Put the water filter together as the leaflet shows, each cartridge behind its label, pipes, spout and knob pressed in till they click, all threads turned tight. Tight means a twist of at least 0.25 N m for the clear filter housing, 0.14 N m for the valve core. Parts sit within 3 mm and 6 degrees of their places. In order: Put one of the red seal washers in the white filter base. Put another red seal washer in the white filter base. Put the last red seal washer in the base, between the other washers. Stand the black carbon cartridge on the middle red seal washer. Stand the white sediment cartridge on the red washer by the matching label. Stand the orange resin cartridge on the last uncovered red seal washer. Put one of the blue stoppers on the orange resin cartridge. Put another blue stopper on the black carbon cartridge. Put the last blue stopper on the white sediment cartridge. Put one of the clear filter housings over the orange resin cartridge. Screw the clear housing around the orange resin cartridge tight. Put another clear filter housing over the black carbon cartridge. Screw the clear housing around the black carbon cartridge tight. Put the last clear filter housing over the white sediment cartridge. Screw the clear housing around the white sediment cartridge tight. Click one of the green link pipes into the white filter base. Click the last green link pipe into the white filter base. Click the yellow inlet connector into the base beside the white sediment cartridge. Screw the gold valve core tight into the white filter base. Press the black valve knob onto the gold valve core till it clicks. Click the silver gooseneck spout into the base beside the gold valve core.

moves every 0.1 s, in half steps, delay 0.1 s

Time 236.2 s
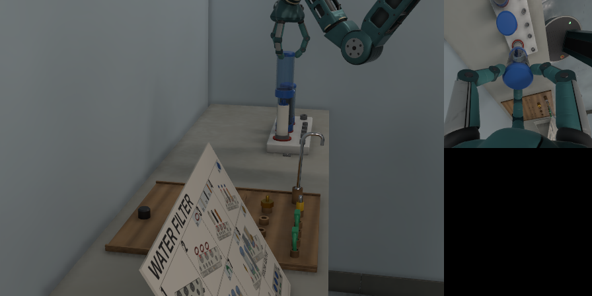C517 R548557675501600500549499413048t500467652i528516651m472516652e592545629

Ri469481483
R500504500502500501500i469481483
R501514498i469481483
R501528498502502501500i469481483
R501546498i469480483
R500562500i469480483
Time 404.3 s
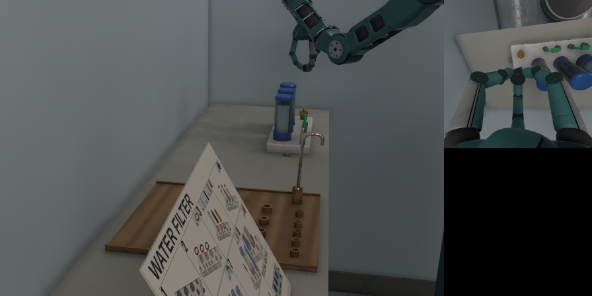C517 R574576734507600505427508432021t500482651i515509652m482510651e592552671

Rt499523487i468487478
R501498498500500500500t499523487i469487479m532481476
Rt499523487i469487478
Rt499523488i469487479
Rt499523487i469487479
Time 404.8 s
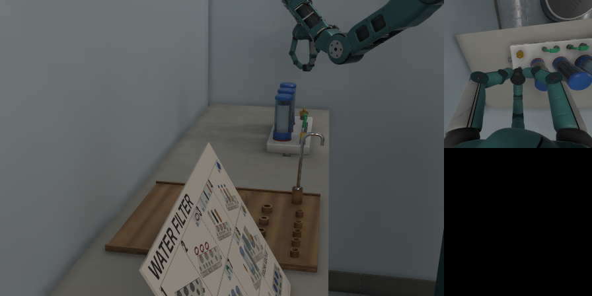C517 R573575732507600506427509432021t500482652i515509652m482510651e591552671

Rt499523487i469487479
Rt499523487i469487479
Rt499523487i469487479
R499502502t499523487i469487479 B500500500
R499510502500496500500t499523487i469487479
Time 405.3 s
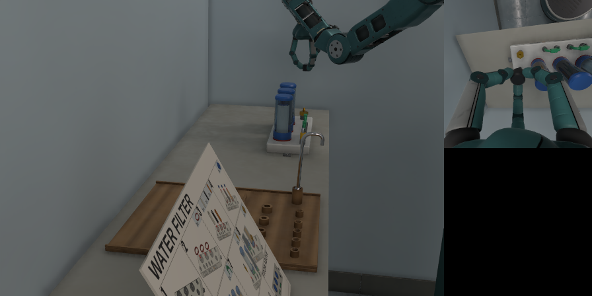C517 R574575732507600506427509432021t500482652i515509652m482510651e591552671

R500520500500492500500t499523487i469487479
R500536500499486502500t499523487i469487479
R502552501499480502500t499523487i469487479
R503570503500474500500t499523487i469487479
R501582504500470500500t499523487i469487479
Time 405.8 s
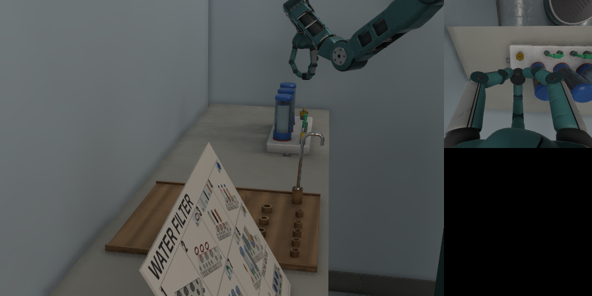C517 R574585733506600506436508423021t500482652i515509652m482510651e594557669

R499582502500470500500t499523487i469487479
R499572502502472501500t499523487i469487479
R500556500502480501500t499523487i469487479
R501540498500490500500t499523487i469487479
R501522498t499523487i469487479
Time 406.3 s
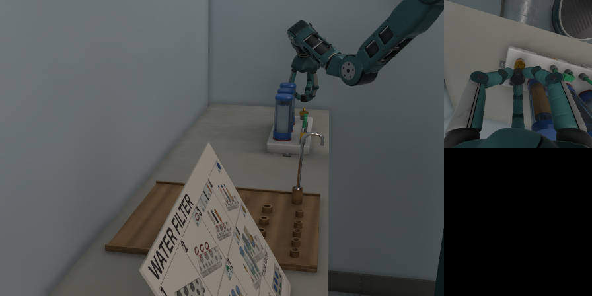C517 R574603733505600507456508411021t500482652i515509652m482510651e600566662

R500510500t499523487i469487479
R500504500502500501500t499523487i469487479
Rt499523487i469487479
Rt499523487i469487479
Rt499523487i469488479
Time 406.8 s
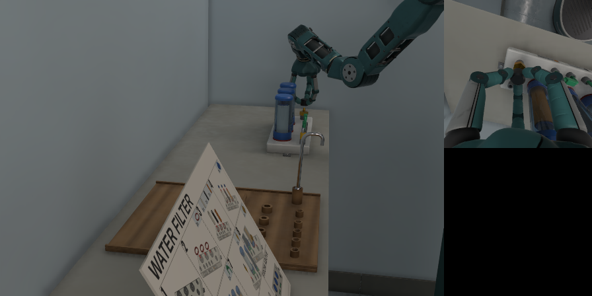C517 R574606733504600508456509411021t500482652i515509652m482510651e600567661

Rt499523487i469488479
R501504502498500501500t499523487i469488479
R501510502497500503500t499523487i469488479
R502514501t499523487i469488479
R501518498t499523487i469488479m532481475
R501516498t499523487i469488479
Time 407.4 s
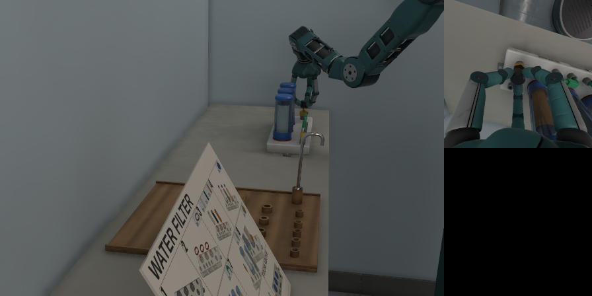C517 R574608733503600506456507410021t500482652i516509652m482510651e601567661

R498514499t499523487i469488479
R500510500t499523487i469488479m531481476
R500506500t499523487i469488479
Rt499523487i469488479m531481476
Rt499523487i469488479m531481476
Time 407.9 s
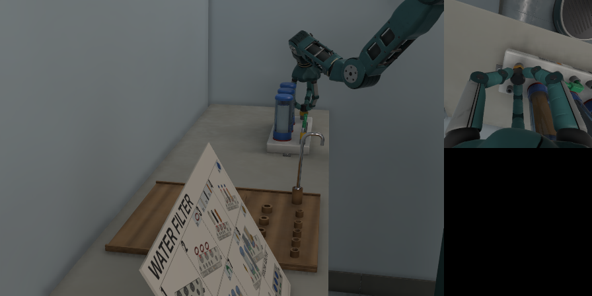C517 R574611733503600506456507410021t500482652i516509652m482510651e601568661

Rt499523487i469488479m531481476
Rt499523487i469488479m531481476
R500500500t499527484i465485474m537478468
R500504500t499533477i458480463m543475457
R500508500t499534476i457480461m543474455
R500512500t499534476i457480461
R500516500t499534477i457480462m542475459
R500522500t499534477i458480462m542475459
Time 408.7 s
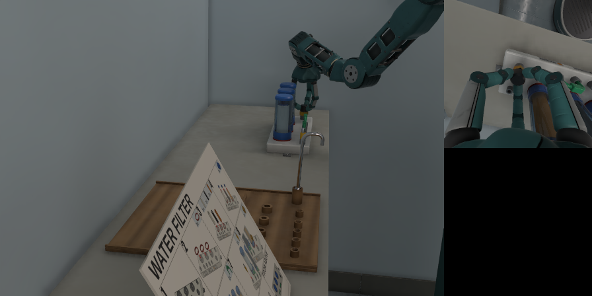C517 R574612733503600507456507410020t500483651i515509651m482510651e601568661

R501526498t499533477i458480462m542475459
R501530498t499533477i458480463m543475458
R499532498t499533477i458481463m542475459
R499532498t500534476i459476460m542476462
R498534499
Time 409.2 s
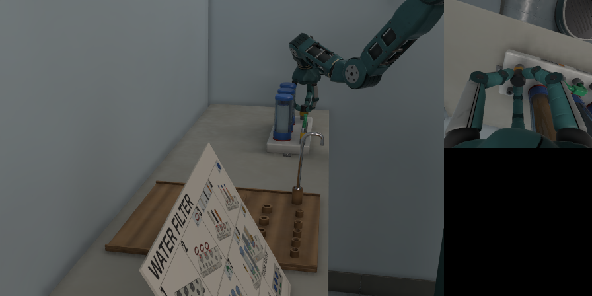C517 R574613734502600508456508411019t500483650i515508651m483510650e602568661

hold
hold
R498526499
R498516499t500527483i467481473m534480474
R498508499t500510496i487492494m513492494
R499498498t500499500i499500500m501500500
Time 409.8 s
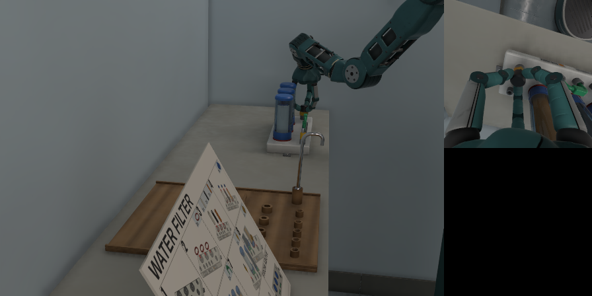C517 R574612734502600508456508411019t500483650i515508651m482510650e602568661

R499496498t500499500i500500499m499500500
R498496499t500499499i500500499
Rt500499499i500500499m500500499
Rt500498499i501500499m499501499
hold
